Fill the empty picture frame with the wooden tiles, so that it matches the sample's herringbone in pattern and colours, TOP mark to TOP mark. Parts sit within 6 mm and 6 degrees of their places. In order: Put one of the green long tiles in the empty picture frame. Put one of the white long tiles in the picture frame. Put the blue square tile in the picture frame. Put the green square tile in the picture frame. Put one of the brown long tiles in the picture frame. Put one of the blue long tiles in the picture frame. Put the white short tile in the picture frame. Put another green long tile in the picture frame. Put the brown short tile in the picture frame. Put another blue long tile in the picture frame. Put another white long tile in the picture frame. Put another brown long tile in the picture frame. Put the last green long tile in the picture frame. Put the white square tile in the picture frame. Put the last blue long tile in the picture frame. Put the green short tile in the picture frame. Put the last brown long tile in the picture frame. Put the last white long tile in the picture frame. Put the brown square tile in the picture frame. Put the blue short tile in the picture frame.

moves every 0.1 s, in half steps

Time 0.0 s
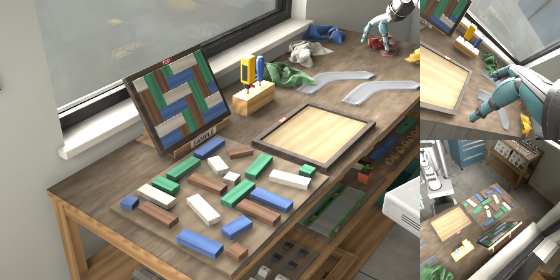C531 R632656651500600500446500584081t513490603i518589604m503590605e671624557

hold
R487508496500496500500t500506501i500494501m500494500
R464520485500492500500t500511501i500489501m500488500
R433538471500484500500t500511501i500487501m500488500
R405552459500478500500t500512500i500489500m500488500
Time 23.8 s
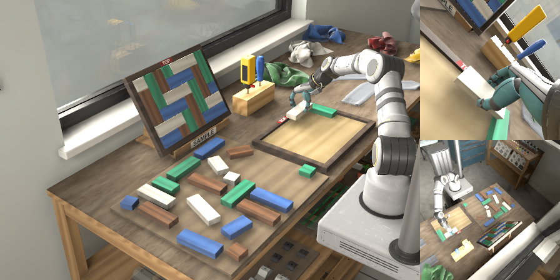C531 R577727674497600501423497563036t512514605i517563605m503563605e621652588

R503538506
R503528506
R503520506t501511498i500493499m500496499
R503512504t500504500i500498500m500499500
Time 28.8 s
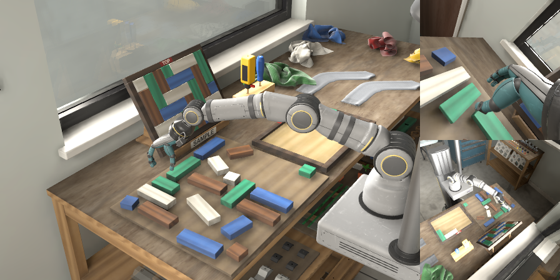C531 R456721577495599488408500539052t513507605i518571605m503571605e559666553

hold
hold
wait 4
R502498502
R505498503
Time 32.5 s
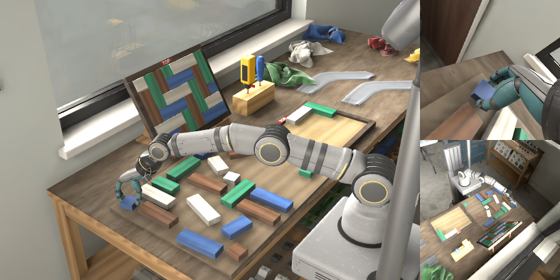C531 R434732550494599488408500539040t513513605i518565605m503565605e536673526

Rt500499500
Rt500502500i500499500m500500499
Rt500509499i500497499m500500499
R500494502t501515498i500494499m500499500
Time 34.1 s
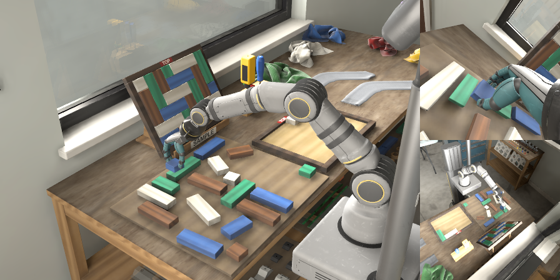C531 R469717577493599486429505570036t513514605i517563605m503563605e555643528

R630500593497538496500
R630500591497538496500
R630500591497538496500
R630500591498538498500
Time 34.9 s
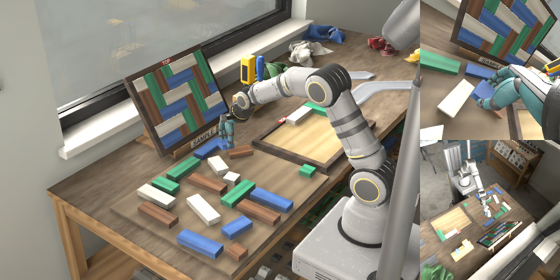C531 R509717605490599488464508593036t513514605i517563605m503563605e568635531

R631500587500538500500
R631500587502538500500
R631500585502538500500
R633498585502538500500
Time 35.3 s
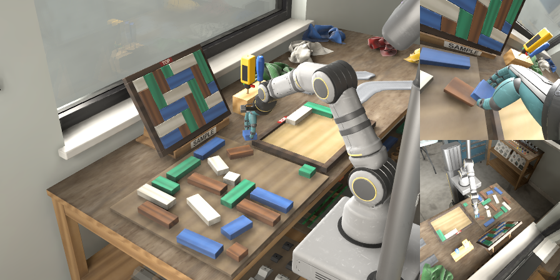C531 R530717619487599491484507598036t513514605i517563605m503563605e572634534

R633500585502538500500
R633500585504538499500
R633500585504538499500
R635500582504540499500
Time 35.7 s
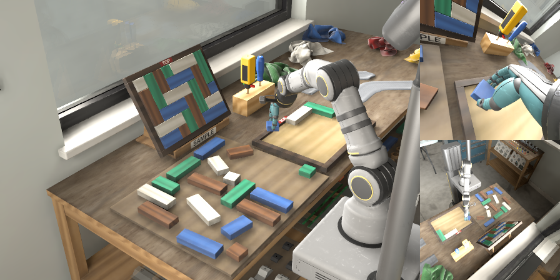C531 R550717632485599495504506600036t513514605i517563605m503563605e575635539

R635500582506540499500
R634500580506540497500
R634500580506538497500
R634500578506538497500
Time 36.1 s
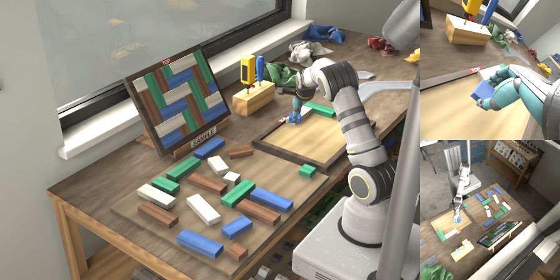C531 R571717645486599500525503597036t513514605i517563605m503563605e577639545

R636500578508538497500
R634500578508538497500
R636500576508538497500t500515497
R634500576508538497500
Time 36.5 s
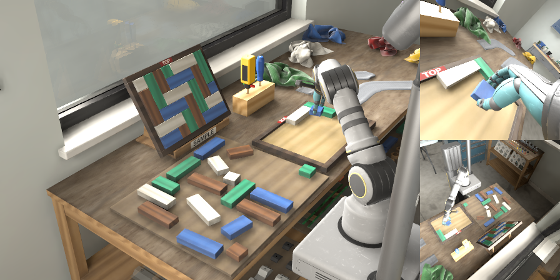C531 R592717657488599506545500589036t513514604i517563605m503563605e581646554

R636504576509538495500
R627510573509536495500
R601530557507528495500
R568544537504520497500
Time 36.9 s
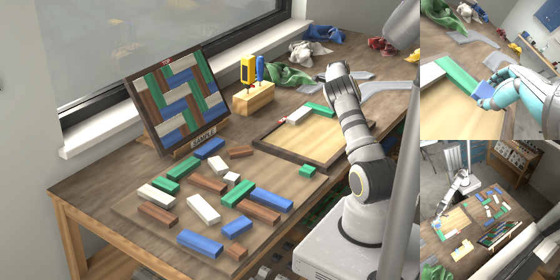C531 R611719668492599512560495580036t512515604i517563605m503564605e586657564

R535540519
hold
R505510503502502500500
hold
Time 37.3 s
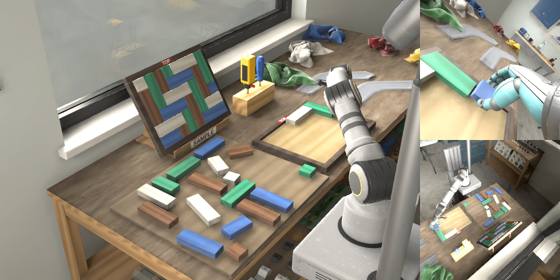C531 R614724670493599513563495578036t512515604i517563605m503564605e588662567

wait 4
R498500500
R498500498
hold
hold
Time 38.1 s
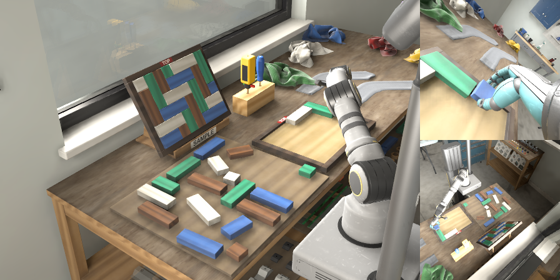C531 R614724670493599513563494578036t512515604i517563605m503564605e587662567

hold
R500504502495500495500
R502510502491502491500
R503520504488502489500
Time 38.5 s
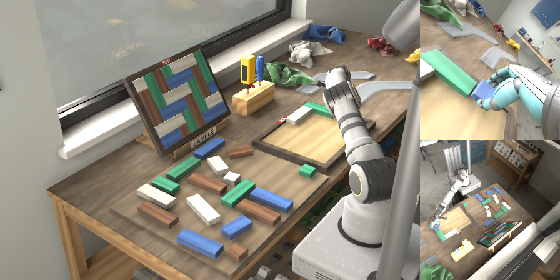C531 R614725670495599510563495578036t512515604i517563605m503564605e587664567

R502528502489502491500
R498532502
R495532505495500497500
R495524505
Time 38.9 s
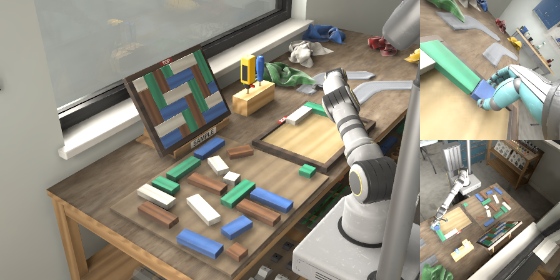C531 R614730670498600506563496577036t512515604i517563605m503564605e587669569

R495520505t501511498i500493499m500496499
Rt500504500i500498500m500499500
R498508502t500499500i500501500m500501500
Rt500499500i500501500m500501500
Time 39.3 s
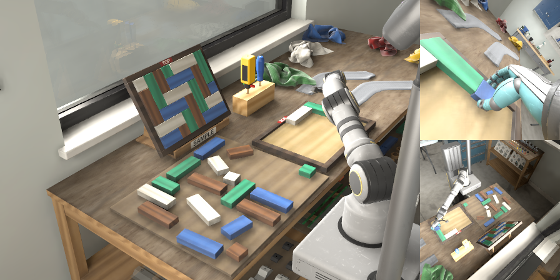C531 R614731671499600506563496577039t512513605i517564605m503564605e587671570

R501502504t500499500i500502500m500502500
R503500506t501498500i500503500m500503500
R505500507t501495500i500505500m500507500
R507500509i500505500m500508500
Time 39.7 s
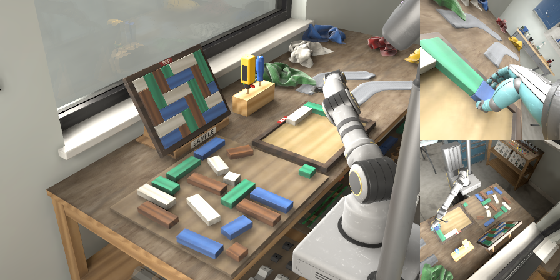C531 R615732672499600506563496577046t512509605i517568605m503568605e588672570

R507500509m501507501
R507500507t500499500
Rm500501501
hold
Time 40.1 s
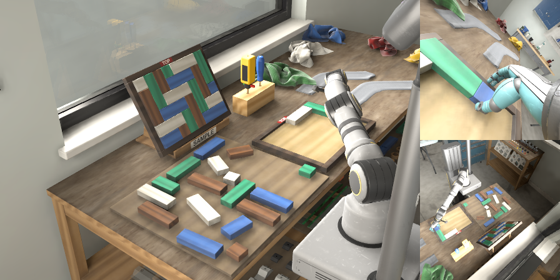C531 R615731673499600506563496577052t512507605i517571605m503572605e590674571

hold
Rt501502500
hold
R500498500
R498478498
R495454493500502500500i500501500m500501500
R480432474500508500500
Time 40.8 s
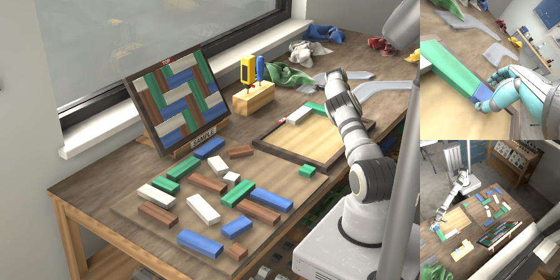C531 R615729672499600506563496577051t513508605i517571605m503572606e590672570

R463428449498516500500t499500500m500500499
R443444421498522500500t500499500
R429468399498528500500
R422486386496528501500t500499500
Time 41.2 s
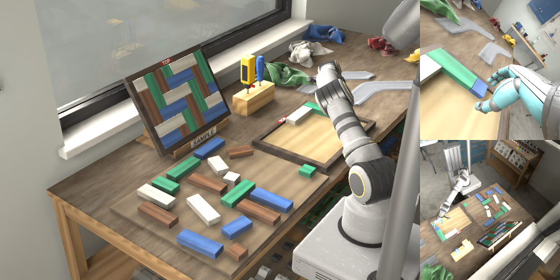C531 R608720663499600506570496571051t513508605i517571605m503572605e579659563

R421496378496526499500
R424498373496522499500
R426500371496518499500
R430500370
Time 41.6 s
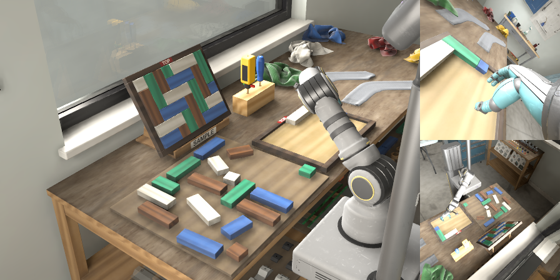C531 R596719644500600505579497562052t513507605i517571605m503572605e565649549

R432500370494506501500
R434502370494500501500
R437502367494494501500
R439502365496488499500
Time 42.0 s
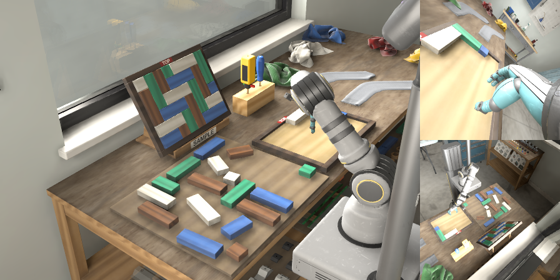C531 R586719624500600504580498561052t513507605i517571605m503572605e559641532

R443500365496484499500
R445500364496478499500e517458374
R449502364496472499500e531462375
R451508363494468499500e542468377
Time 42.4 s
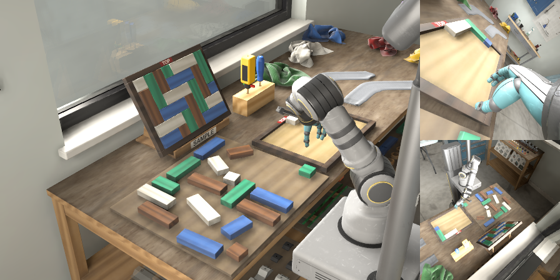C531 R577719603500600502573498569052t513507605i517571605m503572605e561634513

R456516371494468499500
R468532399496474501500
R479544432496482501500
R489538465498490500500
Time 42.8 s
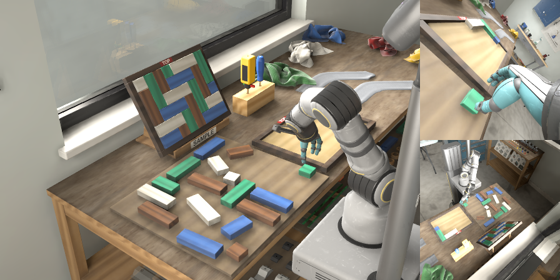C531 R571723585500600501561500579052t513507605i517571605m503572605e566632498

hold
hold
hold
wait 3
R501500504
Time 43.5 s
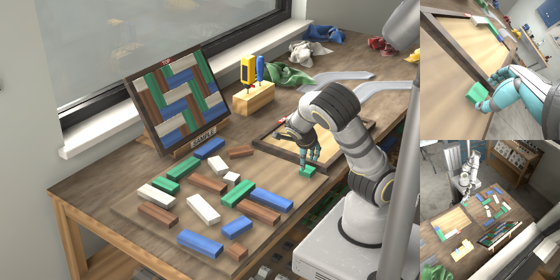C531 R571726583500600500560500580052t513507605i517571605m503572605e565632498

hold
hold
hold
hold
R498512502500498500500
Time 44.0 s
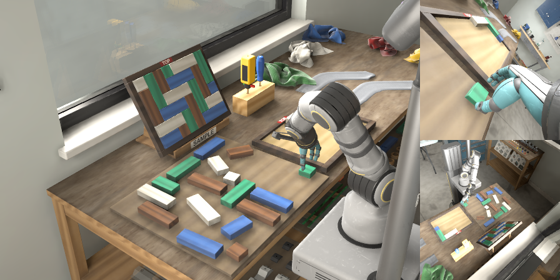C531 R571726584500600500560500580052t513507605i517571605m503572605e565632498

R499526504
R499534504
R499536504t500503500i500497500m500497500
R500526502t500508500i500492500m500492500
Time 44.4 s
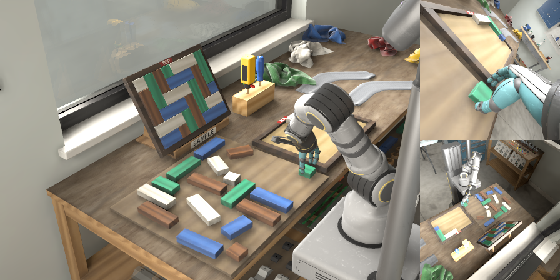C531 R570730584500600500559500581051t513508605i517571605m503572605e562634500

R500516502t500511500i500489500m500488500
Rt500504500i500498500m500499500
Rt500508499i500496499m500499500
R500502500t501513497i500493498m500498499
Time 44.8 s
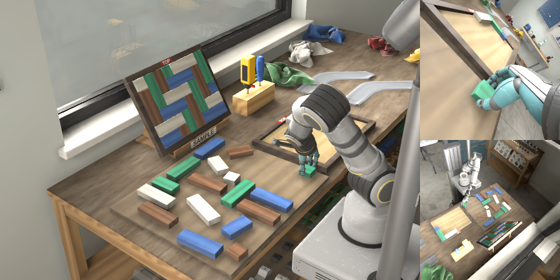C531 R570732584500600500559500581039t513514605i517565605m503566605e561635501

Ri500492499
Rt501513498i500490499m500495499
hold
R500496502
R500478502
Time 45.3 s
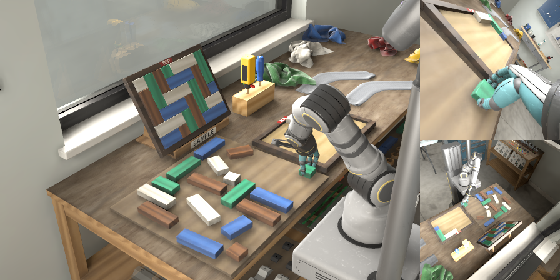C531 R570732584500600500559500581037t513515604i518564605m503565605e561635501

R499452504
R499424518502502498500
R495410537501506496500
R492424572505512493500
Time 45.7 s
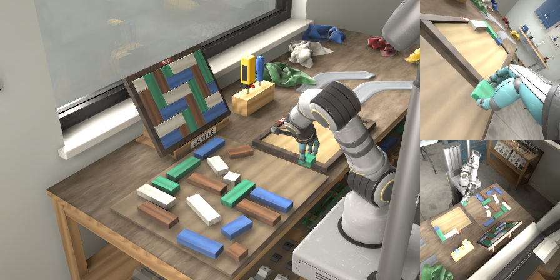C531 R570721587501600501560499580037t513515604i518564605m503565605e565632499

R486452605507518491500
R483478627509520489500
R483494638510518486500
R483502642510514486500
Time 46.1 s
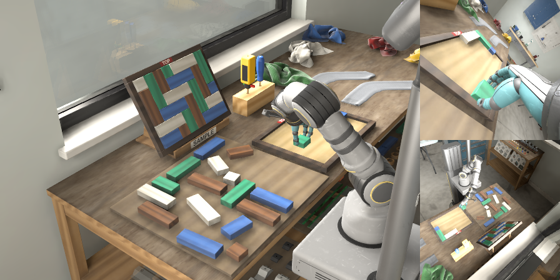C531 R568716606508600505568491573037t513515604i518564605m503564605e557637510

R483504642511510488500
R483506642509504489500
R483506642509500489500
R483506642511494488500
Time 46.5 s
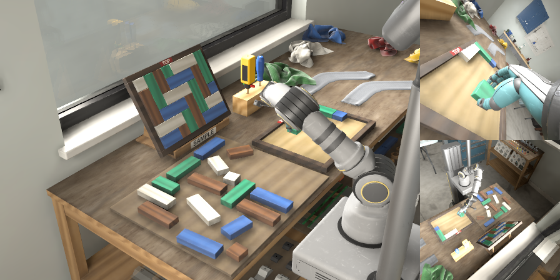C531 R565717628515599509569483570037t513515604i518564605m503564605e550648527

R483504642511492488500
R483508640511486488500
R484512633511484488500
R488528603509486491500
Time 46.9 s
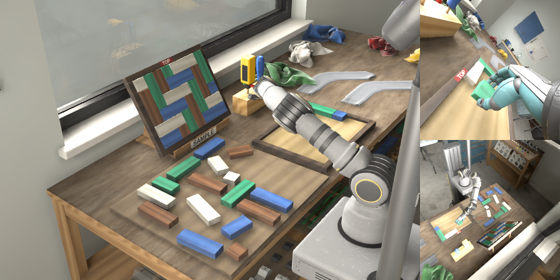C531 R563718650520597515563475573037t513515604i518564605m503564605e550661544

R491542570
R495538537504494497500
hold
hold
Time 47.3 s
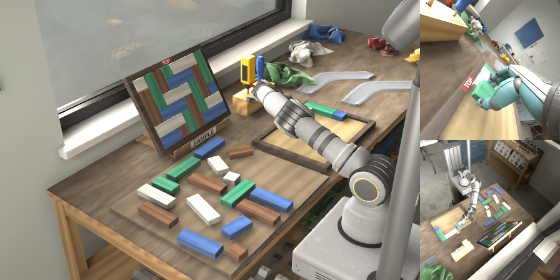C531 R562723656522596517561473575037t513515604i518564605m503564605e552669551

hold
hold
hold
R504514499500500502500
R504526499501500504500
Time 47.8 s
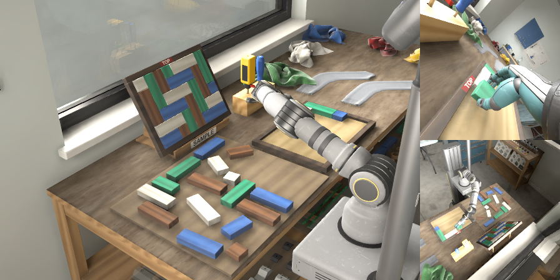C531 R562723656521596518560473575037t513515604i518564605m503564605e552669551

R502538502
R499538504
R497530505
R497520505t501510499i499493499m500497500
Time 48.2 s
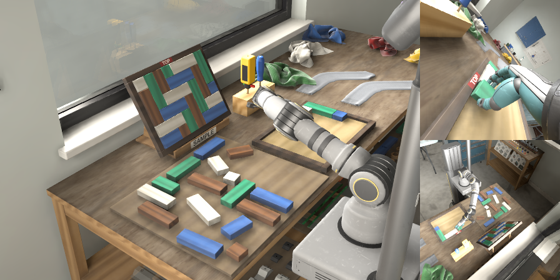C531 R562729657520596518561474575037t513515604i518564605m503564605e552671552

R498512502t500503500i500498500m500499500
R498506502t500499500i500501500m500501500
Ri500501500m500501500
R501502504t501498500i500502500m500502500
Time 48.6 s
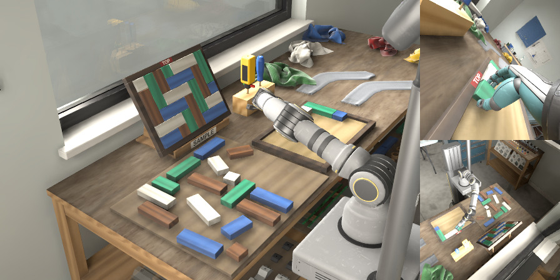C531 R562730657520596518561474575040t512513605i518565605m503566605e552673552

R505500509t501498500i500502500m500503500
R510498513t501494500i500505500m500505500
R512498514t500495500m500503500
R512498512t500497500m500502500
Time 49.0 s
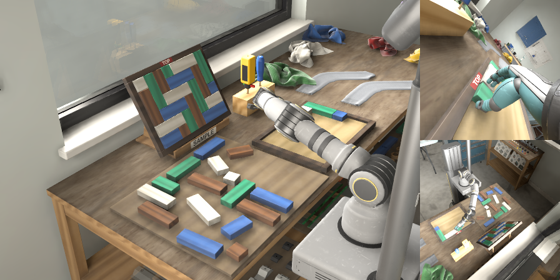C531 R563730659520596518561474575048t513509605i518570605m503570605e553673554

R510498511
hold
hold
hold
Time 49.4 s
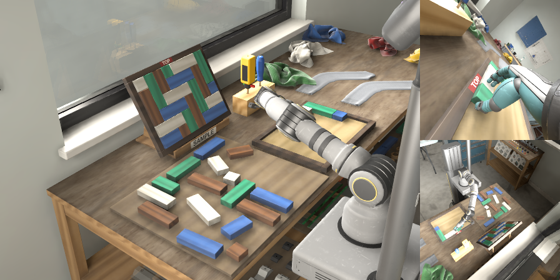C531 R564730660520596518561474575050t513508605i518571605m503570605e554674555

R500500500
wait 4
R502500500
hold
hold
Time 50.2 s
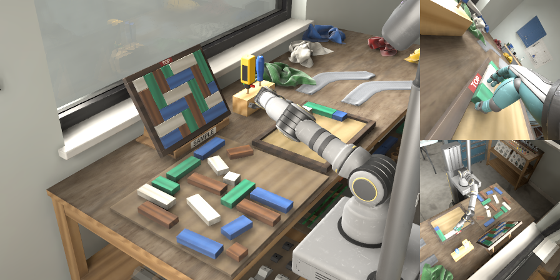C531 R564730660520596518561474575050t513508605i518571605m503570605e554674555

hold
R499474496
R495450491t500499500i500501500m500501500
R476434469498500502500
R454436444497500505500
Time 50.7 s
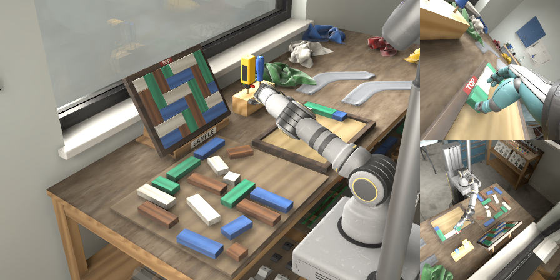C531 R563725658520596518561474575051t513507605i518571605m503571605e554670553

R430454417495498505500
R418474400495498507500
R410490391493498507500
R408496388493498507500
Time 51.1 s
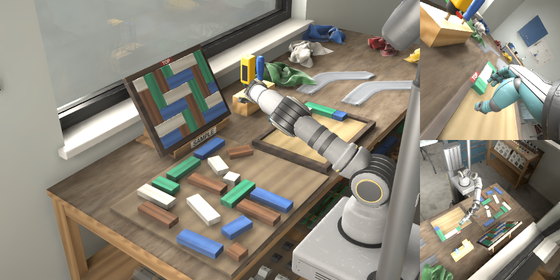C531 R551719645516597516561478576052t513507605i518571605m503571605e548661541

R407498386491496507500
R405498384491496507500
R405500384491496507500
R405500386493498507500
